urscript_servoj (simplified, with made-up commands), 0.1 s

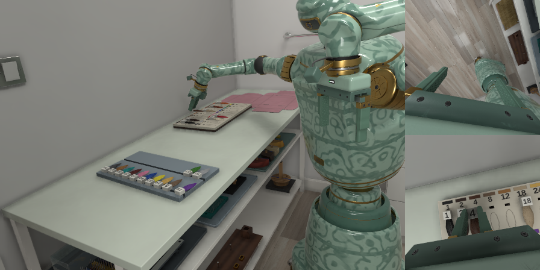R joints 124 97 -110 89 -131 78 19, 465 -685 85, 35 -32 -88, -69 -72 -1, 22. L joints 29 128 7 132 164 -99 67, 336 333 250, -4 0 -100, 1 -100 0, 110. Torso joints 193. Base. Camera 769 889 490, -20 -92 -33, -96 25 -10
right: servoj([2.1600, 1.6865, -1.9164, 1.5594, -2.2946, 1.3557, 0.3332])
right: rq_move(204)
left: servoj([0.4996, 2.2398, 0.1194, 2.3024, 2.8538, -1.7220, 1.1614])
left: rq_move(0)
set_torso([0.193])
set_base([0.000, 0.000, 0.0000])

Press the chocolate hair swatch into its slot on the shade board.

right: servoj([2.1461, 1.6841, -1.9394, 1.5314, -2.2858, 1.3053, 0.3668])
right: rq_move(255)
left: servoj([0.5010, 2.2407, 0.1194, 2.3020, 2.8552, -1.7233, 1.1613])
